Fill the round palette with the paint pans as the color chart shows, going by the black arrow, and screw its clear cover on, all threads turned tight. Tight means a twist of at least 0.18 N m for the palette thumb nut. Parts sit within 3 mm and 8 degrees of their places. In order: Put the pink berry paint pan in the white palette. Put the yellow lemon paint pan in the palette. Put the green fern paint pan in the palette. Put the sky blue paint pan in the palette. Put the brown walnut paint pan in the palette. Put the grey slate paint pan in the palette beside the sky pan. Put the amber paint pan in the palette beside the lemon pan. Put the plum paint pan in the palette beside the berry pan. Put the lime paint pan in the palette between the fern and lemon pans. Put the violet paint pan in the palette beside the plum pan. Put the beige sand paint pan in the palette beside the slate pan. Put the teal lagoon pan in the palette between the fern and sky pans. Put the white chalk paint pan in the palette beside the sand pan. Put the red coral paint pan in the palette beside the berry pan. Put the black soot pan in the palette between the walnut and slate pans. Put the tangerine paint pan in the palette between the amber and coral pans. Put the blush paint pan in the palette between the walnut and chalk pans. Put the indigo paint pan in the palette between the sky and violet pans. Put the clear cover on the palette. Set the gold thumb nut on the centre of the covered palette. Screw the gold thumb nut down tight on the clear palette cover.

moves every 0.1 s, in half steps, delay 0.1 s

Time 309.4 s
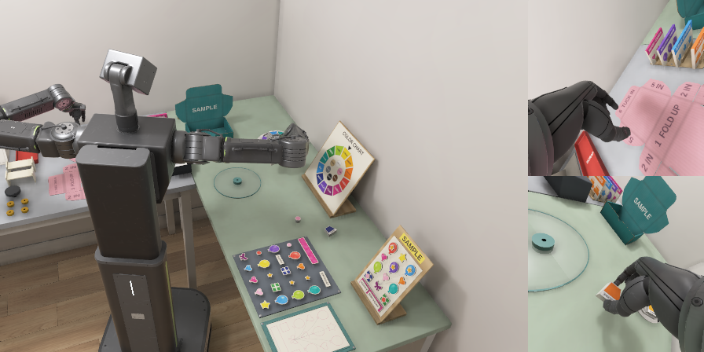C540 R521800643499600499439500579016t513520604i512559605m505538553r492535548l482535543e531728556 L324768645500600500497500400023t512486605i512436606m505464562r491466555l482467550e272727566

R552502643502548498500
R547518636502546498500
R540534623500540498500
R529548590500530498500
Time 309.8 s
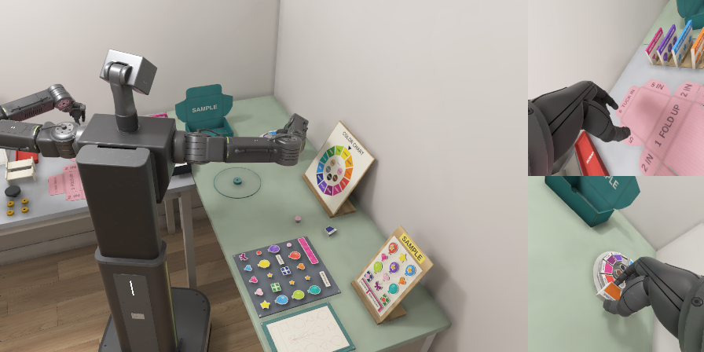C540 R530801666499600500461500592016t513520604i512559605m505538553r492535548l482535543e528739573 L324768645500600500497500400023t512486605i512436606m505464562r491466555l482467550e272727566

R517552555500520498500
R509540526
R502524509
hold
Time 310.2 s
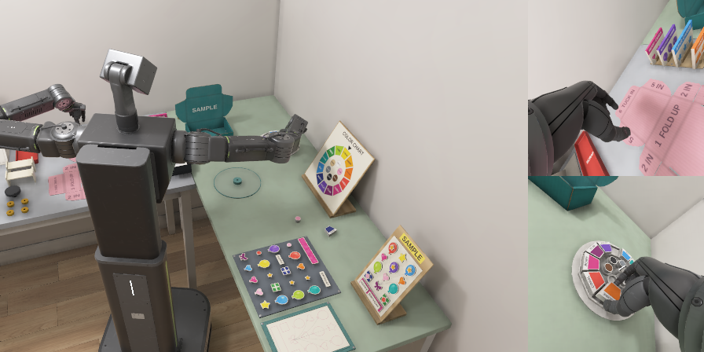C540 R533809675499600499471500596016t513520604i512559605m505538553r492535548l482535543e522745585 L324768645500600500496500400023t512486605i512436606m505464562r491466555l482467550e272727565

hold
hold
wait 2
R500504498
R500508500502498498500
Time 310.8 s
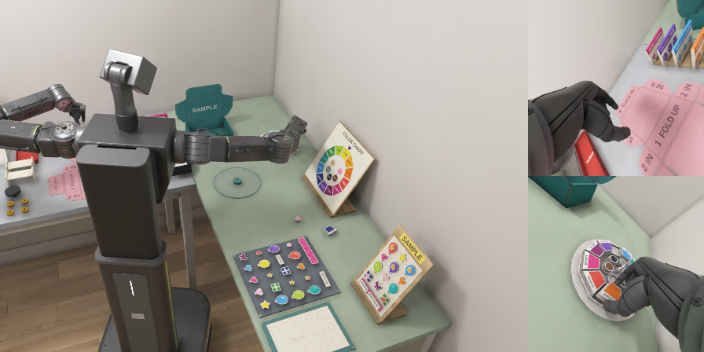C540 R533810675499600500472500596016t513520604i512559605m505538553r492535548l482535543e521746586 L324768645500600500496500400023t512486605i512436606m505464562r491466555l482467550e272727565

R500512500
R498514500
R498512498500500500500
R498510498
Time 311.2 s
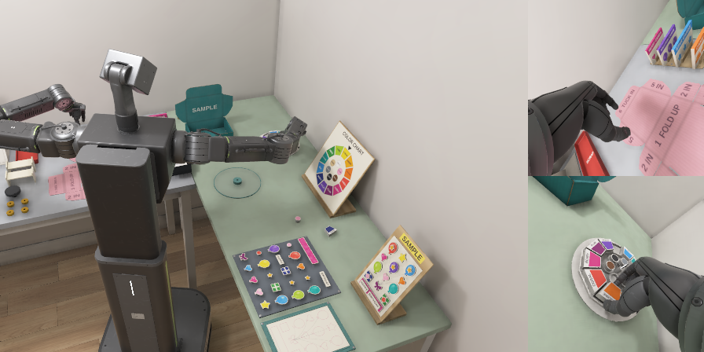C540 R533812676500600501471499596016t513520604i512559605m505538553r492535548l482535543e521747586 L324768645500600500496500400023t512486605i512436606m505464562r491466555l482467550e272727565

R500508498
hold
hold
hold
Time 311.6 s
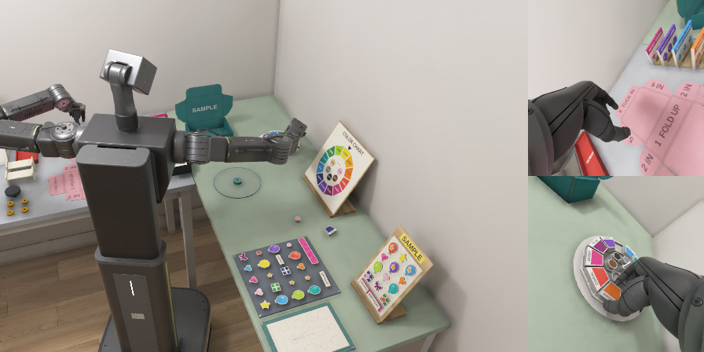C540 R533813676500600500471500596016t513520604i512559605m505538553r492535548l482535543e520748587 L324768645500600500496500400023t512486605i512436606m505464562r491466555l482467550e272727565

Rt500506499i501494499
Rt500499500i500499500
Ri500501500
Rt500498500i500502500
Rt500498500i500502500
Ri500502500
